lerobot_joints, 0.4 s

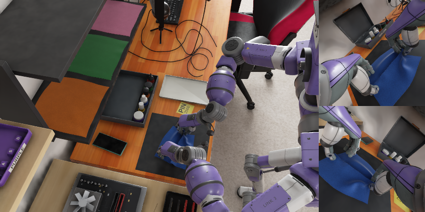R joints 98 31 -101 114 -156 80 -81, 482 -38 16, 2 2 -100, 100 -6 2, 0, tips 14 45 121, 16 59 124, 4 59 124, -12 56 121. L joints 94 47 -90 108 37 -48 52, 520 91 25, 2 -4 -100, -89 46 -4, 38, tips 15 -20 124, 21 -73 125, 4 -73 126, -13 -74 122. Torso joints 369. Base. Camera 447 596 1128, 14 -56 -82, -97 -22 -1
{"right_j1.pos": 98.2, "right_j2.pos": 31.1, "right_j3.pos": -101.1, "right_j4.pos": 113.5, "right_j5.pos": -156.2, "right_j6.pos": 79.8, "right_j7.pos": -81.3, "right_grip.pos": 0, "right_thumb_x.pos": 13.8, "right_thumb_y.pos": 45.0, "right_thumb_z.pos": 121.1, "right_index_x.pos": 16.1, "right_index_y.pos": 59.4, "right_index_z.pos": 124.3, "right_middle_x.pos": 3.7, "right_middle_y.pos": 59.2, "right_middle_z.pos": 124.0, "right_ring_x.pos": -12.5, "right_ring_y.pos": 55.7, "right_ring_z.pos": 121.3, "left_j1.pos": 93.9, "left_j2.pos": 46.8, "left_j3.pos": -90.0, "left_j4.pos": 108.5, "left_j5.pos": 36.7, "left_j6.pos": -47.8, "left_j7.pos": 51.8, "left_grip.pos": 39, "left_thumb_x.pos": 15.3, "left_thumb_y.pos": -20.2, "left_thumb_z.pos": 124.2, "left_index_x.pos": 21.4, "left_index_y.pos": -72.9, "left_index_z.pos": 125.3, "left_middle_x.pos": 4.1, "left_middle_y.pos": -73.2, "left_middle_z.pos": 125.6, "left_ring_x.pos": -12.9, "left_ring_y.pos": -73.5, "left_ring_z.pos": 122.1, "t1.pos": 368.5, "forward.pos": 0.0, "left.pos": 0.0, "turn_left.pos": 0.0}

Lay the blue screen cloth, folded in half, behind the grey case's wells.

{"right_j1.pos": 98.1, "right_j2.pos": 31.0, "right_j3.pos": -101.1, "right_j4.pos": 113.4, "right_j5.pos": -156.2, "right_j6.pos": 79.8, "right_j7.pos": -81.3, "right_grip.pos": 0, "right_thumb_x.pos": 19.8, "right_thumb_y.pos": 72.9, "right_thumb_z.pos": 105.1, "right_index_x.pos": 19.4, "right_index_y.pos": 38.4, "right_index_z.pos": 115.4, "right_middle_x.pos": 4.7, "right_middle_y.pos": 51.0, "right_middle_z.pos": 120.6, "right_ring_x.pos": -12.5, "right_ring_y.pos": 55.6, "right_ring_z.pos": 121.3, "left_j1.pos": 92.8, "left_j2.pos": 46.4, "left_j3.pos": -90.1, "left_j4.pos": 107.5, "left_j5.pos": 35.7, "left_j6.pos": -47.1, "left_j7.pos": 51.9, "left_grip.pos": 40, "left_thumb_x.pos": 15.5, "left_thumb_y.pos": -20.2, "left_thumb_z.pos": 124.2, "left_index_x.pos": 21.4, "left_index_y.pos": -72.9, "left_index_z.pos": 125.3, "left_middle_x.pos": 4.1, "left_middle_y.pos": -73.1, "left_middle_z.pos": 125.1, "left_ring_x.pos": -12.8, "left_ring_y.pos": -73.6, "left_ring_z.pos": 122.0, "t1.pos": 368.5, "forward.pos": 0.0, "left.pos": -0.1, "turn_left.pos": 0.0}
